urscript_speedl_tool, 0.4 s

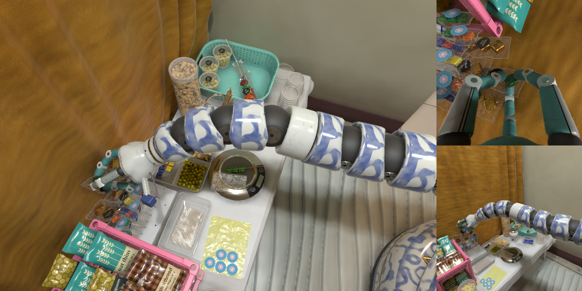R -278 652 247, -85 49 -21, -53 -79 32, 18, tips 0 -15 146, 16 8 146, -15 9 147. Camera 1185, -3 89 45, 100 3 0

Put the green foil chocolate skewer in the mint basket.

speedl(in_tool([0.006, 0.010, -0.005, 0.00, 0.00, 0.00]), a=5)
rq_move(250)
set_thumb([0.000, 0.000, 0.000])
set_index([-0.001, 0.004, 0.000])
set_middle([0.000, 0.000, 0.000])
